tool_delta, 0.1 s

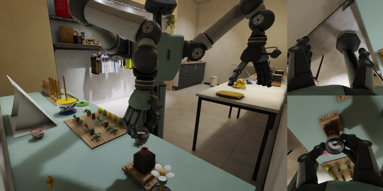R -2 248 439, -4 100 -2, -86 -4 -51, 47, tips 0 -33 145, 23 22 145, 0 32 147, -23 25 146. L 438 107 605, 0 100 0, -100 0 -9, 126, tips 0 76 145, 23 -74 147, 0 -74 147, -23 -74 147. Base. Camera 412, 0 27 96, 100 -2 0

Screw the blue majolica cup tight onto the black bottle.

R506492503500501492485t500514497i500499500m500484497r500494499 L500500500500500500500 B500500500
